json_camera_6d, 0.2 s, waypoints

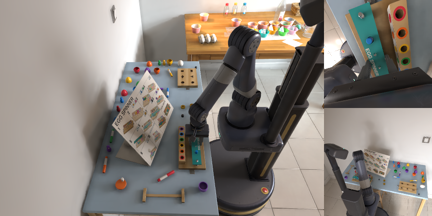R 171 177 1116, 5 71 70, -100 0 7, 41. Base. Camera 957, -5 -71 -70
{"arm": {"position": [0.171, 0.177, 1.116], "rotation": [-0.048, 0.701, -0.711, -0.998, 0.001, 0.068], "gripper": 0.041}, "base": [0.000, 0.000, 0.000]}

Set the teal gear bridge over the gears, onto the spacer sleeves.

{"arm": {"position": [0.171, 0.178, 1.118], "rotation": [-0.048, 0.701, -0.712, -0.998, 0.000, 0.068], "gripper": 0.053}, "base": [0.000, 0.000, 0.000]}
